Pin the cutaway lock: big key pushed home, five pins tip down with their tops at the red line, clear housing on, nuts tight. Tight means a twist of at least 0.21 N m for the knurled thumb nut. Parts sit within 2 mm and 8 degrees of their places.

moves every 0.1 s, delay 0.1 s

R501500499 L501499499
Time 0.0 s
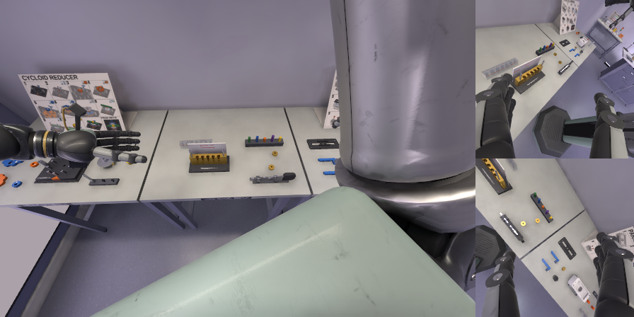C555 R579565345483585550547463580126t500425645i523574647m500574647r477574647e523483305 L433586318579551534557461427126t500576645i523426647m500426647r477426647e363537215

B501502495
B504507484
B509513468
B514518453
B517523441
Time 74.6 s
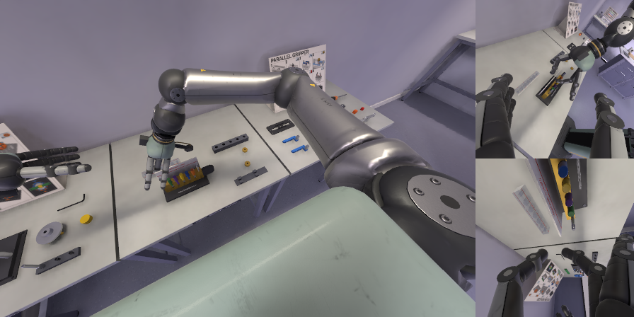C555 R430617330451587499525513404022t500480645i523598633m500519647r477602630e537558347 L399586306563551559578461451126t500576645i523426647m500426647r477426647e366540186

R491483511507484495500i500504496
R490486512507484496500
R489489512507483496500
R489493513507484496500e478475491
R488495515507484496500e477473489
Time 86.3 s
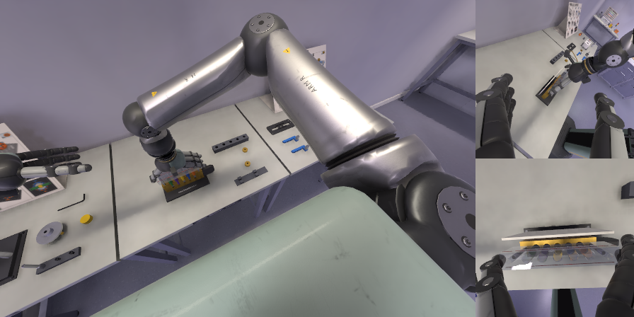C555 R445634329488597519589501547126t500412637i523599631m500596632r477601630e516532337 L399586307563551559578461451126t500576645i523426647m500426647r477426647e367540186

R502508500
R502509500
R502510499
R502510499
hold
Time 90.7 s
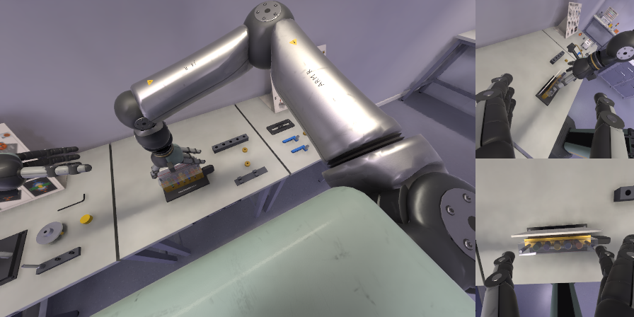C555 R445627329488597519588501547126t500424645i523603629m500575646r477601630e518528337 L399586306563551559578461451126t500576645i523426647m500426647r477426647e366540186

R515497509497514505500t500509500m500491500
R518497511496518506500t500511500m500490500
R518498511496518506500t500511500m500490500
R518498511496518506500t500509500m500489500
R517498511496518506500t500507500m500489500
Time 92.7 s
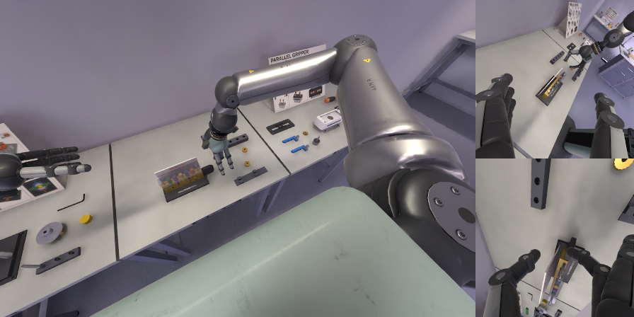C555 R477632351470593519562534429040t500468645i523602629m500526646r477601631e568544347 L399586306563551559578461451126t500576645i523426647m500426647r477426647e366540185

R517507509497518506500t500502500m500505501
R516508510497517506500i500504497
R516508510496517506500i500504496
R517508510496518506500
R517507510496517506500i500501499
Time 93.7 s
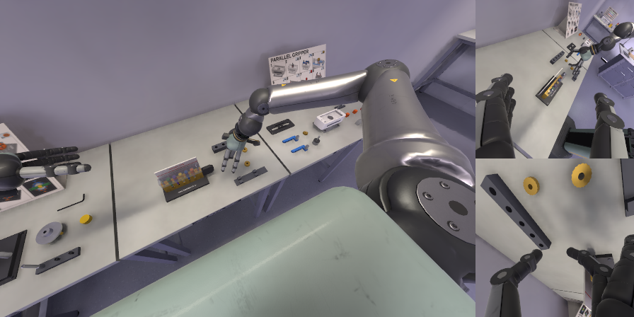C555 R493641362465589528496529404039t500471645i523603629m500527646r477601631e589553341 L398586306563551559578461451126t500576645i523426647m500426647r477426647e366540186

R516508510496517506500e512502494
R515507510496518506500e510505494
R516508510496518506500
R516508509497517506500
R516507509497518506500
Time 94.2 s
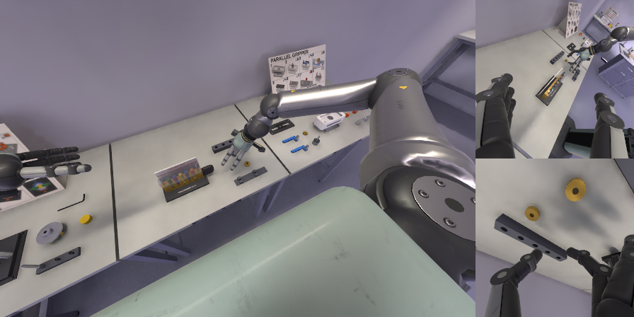C555 R501645368466588533462519410039t500471645i523603629m500527646r477601631e597556338 L398586306563551559578461451126t500576645i523426647m500426647r477426647e366540186

R516507510496518506500
R516507509496517506500
R516507509496517506500
R515507509496517506500
R512506508498514504500
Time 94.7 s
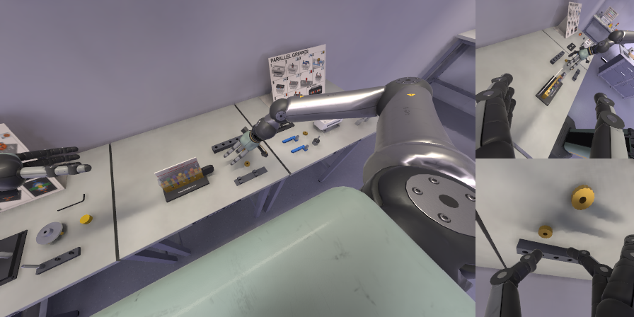C555 R510650374468587537432507427039t500471645i523603629m500527646r477601631e602559334 L398586306563551559578461451126t500576645i523426647m500426647r477426647e366540186

R509504505498510503500
R506502502499506502500
R503500501500503501500
hold
hold
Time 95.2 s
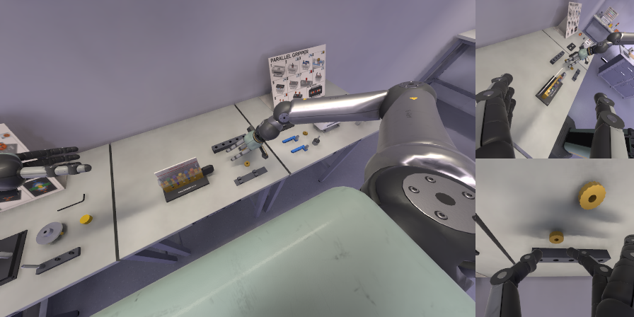C555 R514652377470587540421501439039t500471645i523603629m500527646r477601631e604560333 L398586306563551559578461451126t500576645i523426647m500426647r477426647e366540186

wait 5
R497509499
R494518499e490505507
R496518499
R499512500
R501508498
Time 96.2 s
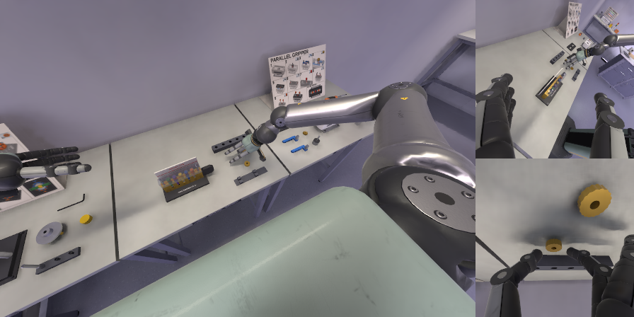C555 R512657377470587540421501439039t500471645i523603629m500527646r477601631e601562334 L398586306563551559578461451126t500576645i523426647m500426647r477426647e366540186

R501503498
R501501499
hold
hold
Rt500503500m500497500r500502498
Rt500505500m500495500
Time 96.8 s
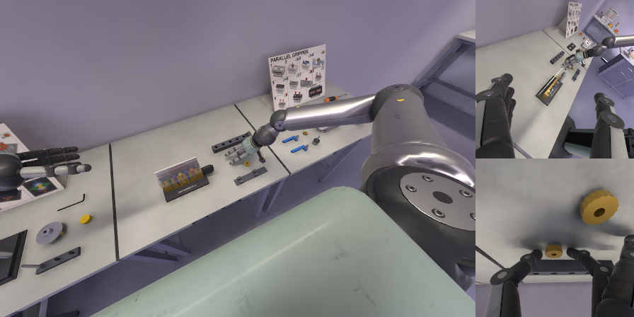C555 R512660377470586540420501439039t500471645i523603629m500527646r477601631e601563335 L398586307563551559578461451126t500576645i523426647m500426647r477426647e366540186

hold
Rt500505500m500495500
Rt500505500m500495500
hold
Rt500505500m500495500
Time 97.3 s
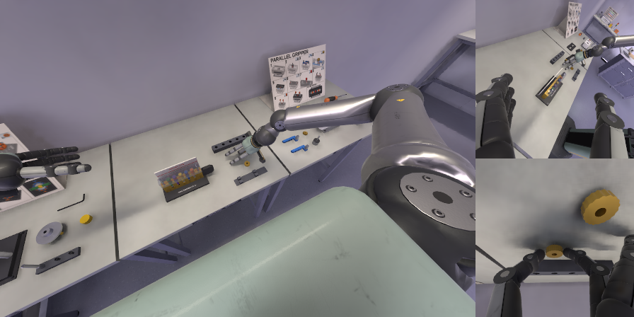C555 R512660377470586541420501439028t500476645i523603629m500521646r477600631e601563335 L398586307563551559578461451126t500576645i523426647m500426647r477426647e366540186

Rt500505500m500500501
Rt500502499m500496499
Rt500507498i500496504m500489496r500500499
R500501499t500511496i500494505m500482493r500497503
Rt500513495i500494505m500481492r500494505
R497494497t500514496i500494505r500494505
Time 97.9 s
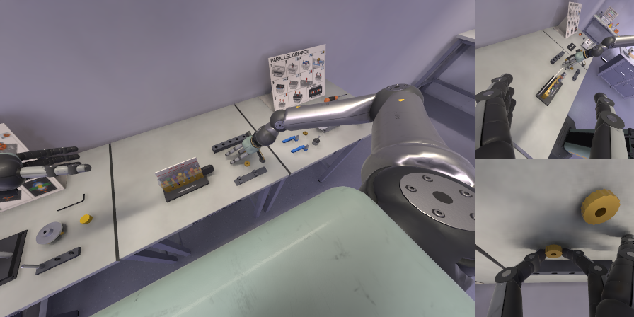C555 R512660377470586541420501439023t500477645i523599633m500518646r477597634e601563335 L398586307563551559578461451126t500576645i523426647m500426647r477426647e366540186

R493482493499499501500t500513496i500494505m500482493r500494504
R485472487500498501500t500511497i500494505m500485495r500495504
R477470480500498500500t500507498i500494504m500490497r500496503
R470470475500497500500t500506498m500491497r500495503
R469470475500497500500r500498501
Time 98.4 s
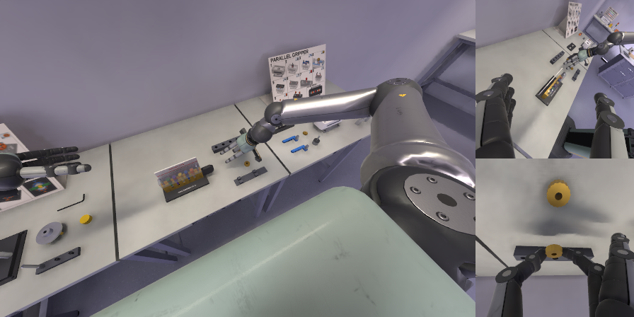C555 R504649370468586539422500437023t500478645i523590639m500518646r477590639e599560336 L398586306563551559578461451126t500576645i523426647m500426647r477426647e366540186

R469470474500497500500t500505498i500496502m500491497e471488515
R469470474500497500500t500506498i500496503m500490497r500499501e467483516
R470472474499497500500i500495503m500491497r500497502
R469471474499496500500r500498501
R469474473500496500500i500501499r500502499
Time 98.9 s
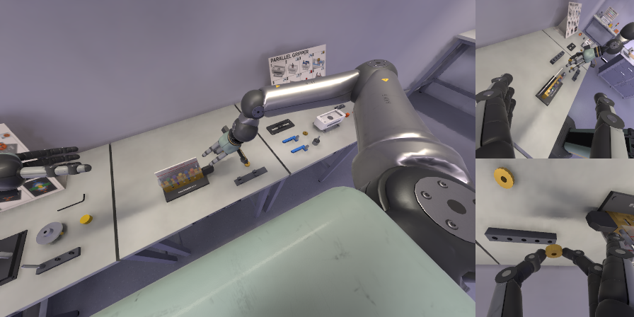C555 R487633356466587537426500432023t500478645i523585642m500518646r477586642e584553344 L399586306563551559578461451126t500576645i523426647m500426647r477426647e366540186

R466478472500497500500i500501499m500490497r500501499
R465487470500497500500i500499500m500491497
R464494469500496500500i500498501r500500499e448487506
R469501474500497500500i500497501r500499501e454484502
R478504481500498500500i500497501m500490497r500497502e466492500
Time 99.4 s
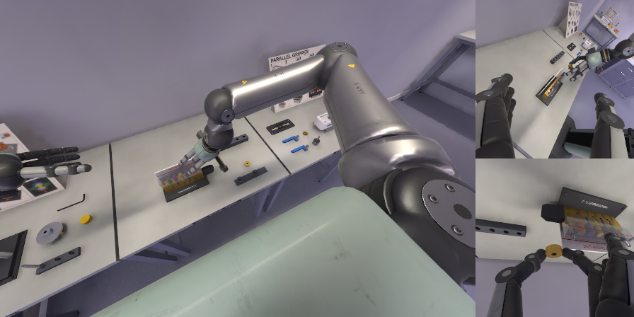C555 R468626341464586535431500428023t500478645i523584643m500518646r477586641e560547348 L399586306563551559578461451126t500576645i523426647m500426647r477426647e366540186

R487504487m500491497e480498499
R495502494499499501500i500498501r500501499 Le500498503
Rr500501499
R501499499
Rr500498501
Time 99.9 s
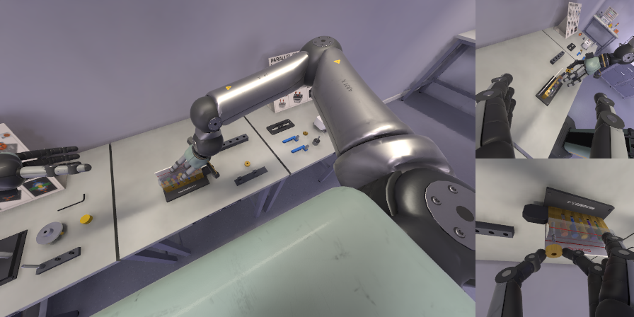C555 R462627336463587534432499427023t500478645i523580644m500518646r477586642e550544348 L399586306563551558578461451126t500576645i523426647m500426647r477426647e366540186

hold
hold
hold
hold
hold
R501499499
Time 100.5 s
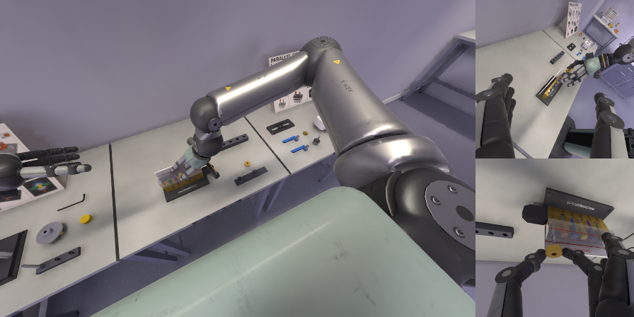C555 R462627336463587533432499427023t500478645i523580644m500518646r477584643e550544348 L399586306563551559578461451126t500576645i523426647m500426647r477426647e366540186

R500501500
R499505501
R499508501
R500508501
R501507500
R502506499
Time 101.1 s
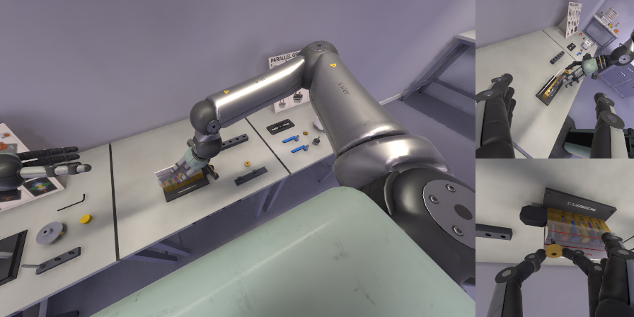C555 R461630337463587533432499427023t500478645i523580644m500518646r477584643e549546348 L399586306563551559578461451126t500576645i523426647m500426647r477426647e366540186

R502505499
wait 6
R502500500
hold
hold
Rt500504499m500493498r500499500
Rt500501500m500498500
Rt500499500m500501500r500501500
Rr500501500
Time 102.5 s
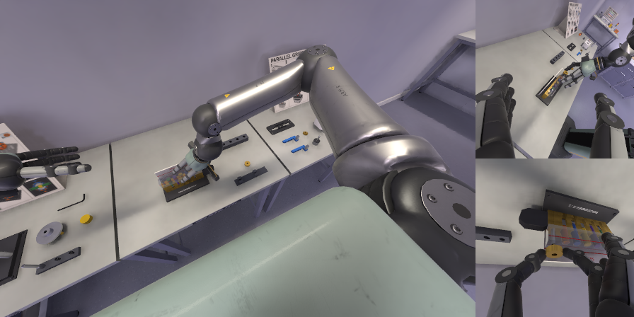C555 R462633337463587533432499426025t500477645i523580644m500520647r477584642e549548349 L399586306563551559578461451126t500576645i523426647m500426647r477426647e366540186

Rt500499500
Rt500498500m500501500
Rt500498500m500501500
Rm500501500
R502499500500500499500
R505499505497500495500t500501500
R508499510493500492500t500501500
R502499516491500490500m500498499
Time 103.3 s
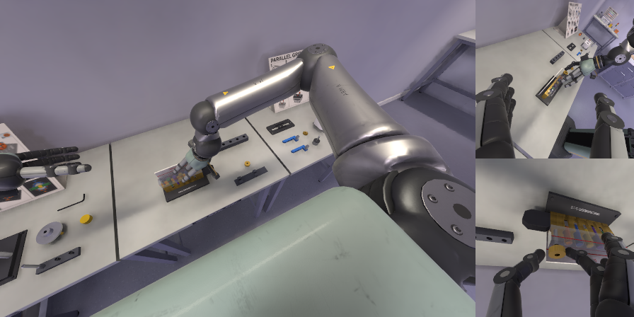C555 R463633338467589530432500426033t500475645i523580644m500526648r477584643e549547349 L399586306563551559578461451126t500576645i523426647m500426647r477426647e366540186

R493499518491500489500m500494498
R482499501490500489500m500489498e464487495
R478499481490500490500m500490498e454483491
R492498478491499490500i500509495m500499500r500508495e466482491
R506498483491499491500m500502500e482482493
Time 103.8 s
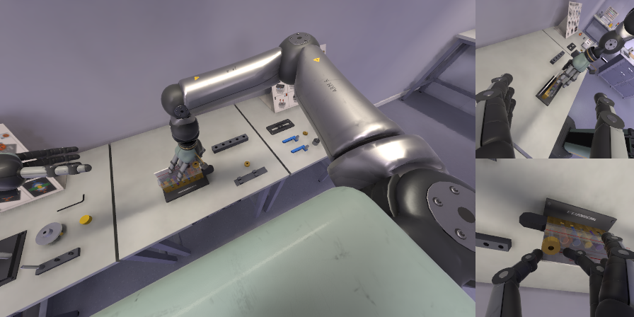C555 R457633337485598513432500426030t500472645i523580644m500520646r477584643e536542346 L399586306563551558578461451126t500576645i523426647m500426647r477426647e366540185

R515499483490499490500i500509495e488483494
R518499480491500490500t500508498m500502500e488486494
R521499496494500494500t500511497e502492499
R523499517t500510497r500501499
R509500523t500502499i500506496r500505496
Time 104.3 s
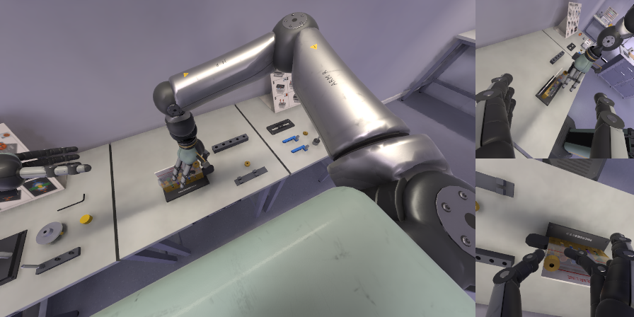C555 R466632334500600501433501426029t500476644i523590639m500523646r477592638e532533344 L399586306563551559578461451126t500576645i523426647m500426647r477426647e367540186

R491501518t500498501i500509494r500508494
R483500518i500509493m500499500r500508494
R484500519i500505496
R481501501i500502498m500489499
R480500480i500504496m500490498
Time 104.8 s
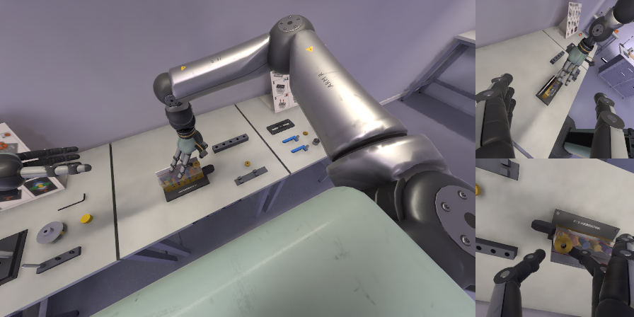C555 R461633343501600500433500426033t500476645i523597634m500527647r477600631e530534343 L399586307563551559578460451126t500576645i523426647m500426647r477426647e367540186

R495498476i500504497m500497499r500501499
R508498480t500506499m500501500e505496501
R516499482i500504496e508491501
R518500480t500508499i500502498r500502498e508489500
R522499496t500510498e515490502
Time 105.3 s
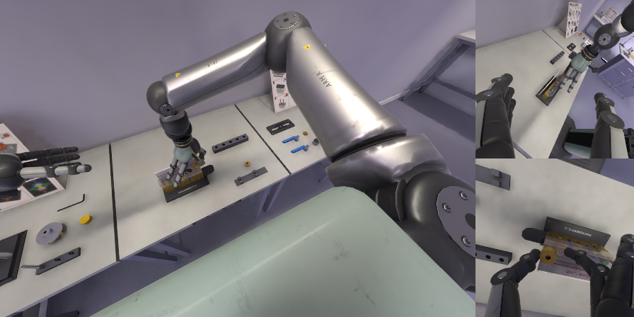C555 R461633333501600501433501426037t500468646i523600631m500523646r477600632e528533342 L399586306563551559578461451126t500576645i523426647m500426647r477426647e366540185

R524499517t500510498e521496505
R509499522t500502499i500501499r500503497
R490501517t500499500i500501499r500504497
R482500518
R483500519m500492499
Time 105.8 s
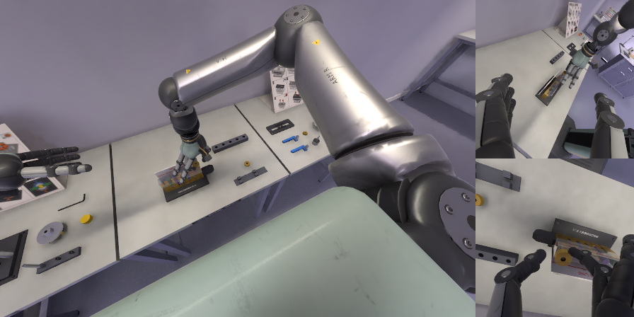C555 R463633340500600500433500426037t500477644i523601630m500532648r477601631e531531344 L398586307563551559578461451126t500576645i523426647m500426647r477426647e366540186

R481500501m500489498r500501499
R480499480t500499500m500492498
R495498476m500498499
R508499479m500501500
R516499482t500506499
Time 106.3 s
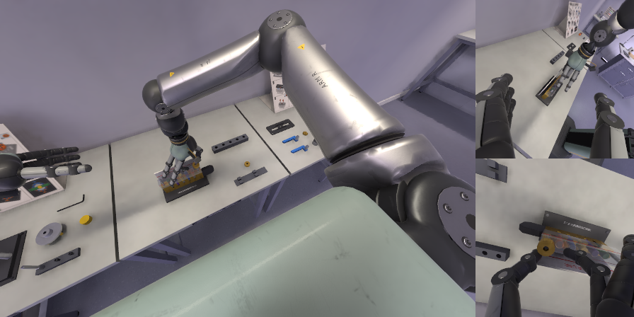C555 R457633336500600501433501426034t500470646i523602630m500522646r477603629e524532341 L399586306563551559578461451126t500576645i523426647m500426647r477426647e366540185

R518499480t500508499
R521499497t500510498e516497504
R523499517t500509498
R509499522t500502500i500501500
R491500517t500499500
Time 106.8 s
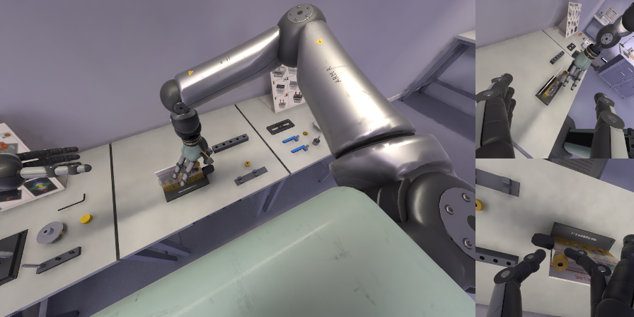C555 R467633337500600500433500426029t500477644i523602630m500523646r477603629e534531344 L399586306563551559578461451126t500576645i523426647m500426647r477426647e366540186

R483500518
R483500519m500492499
R481501501i500501499m500489498
R480500480i500502498m500492499
R495499476m500498500
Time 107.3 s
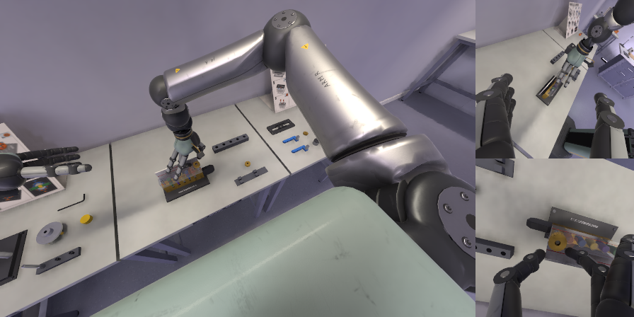C555 R458633341501600500433501426033t500473645i523601631m500523646r477603629e527532341 L399586306563551558578460451126t500576645i523426647m500426647r477426647e367540185

R508498479m500501500
R516499482e509496502
R515499478t500508499
R509499483t500510498
Rt500510498
